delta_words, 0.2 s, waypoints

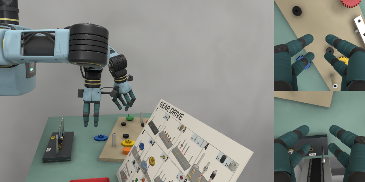R -165 274 852, -3 100 -1, 13 0 -99, 33, tips 19 -24 132, 19 24 131, -19 24 131, -19 -25 131. L -47 268 1090, 17 95 28, 84 1 -55, 19, tips 19 18 131, 19 -18 131, -19 -17 131, -19 17 131. Base. Camera 424, 1 17 98, 100 -3 0

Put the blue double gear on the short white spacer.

R right 3 down 11 away 75 cw 7 tipright 1 open 1t500500500i500500500m500500501r500500500 L right 69 down 5 away 32 tipaway 1 cw 12 tipright 2t500500501i500500500m500500500r500500500 B500500500
